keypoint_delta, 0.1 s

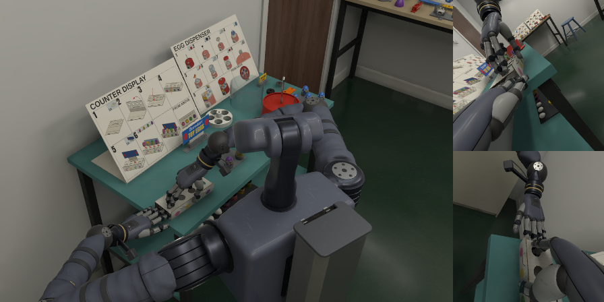R -105 1076 1057, 0 100 -2, -93 -1 -36, 66, tips 16 35 123, 23 119 118, 4 113 124, -9 34 65, -20 34 60. L -230 1161 963, 21 94 26, -59 34 -74, 30, tips 55 -104 74, 27 -144 97, 4 -154 101, -18 -145 97, -40 -123 85. Base. Camera 1914, 1 64 77, 100 -1 0

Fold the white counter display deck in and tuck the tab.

R496500506493501476506499496t499508498i500501500m498497501r500500499l501500500 L500519504500498486484515466t500500500i500509509m500528522r500509509l500499499 B500500500
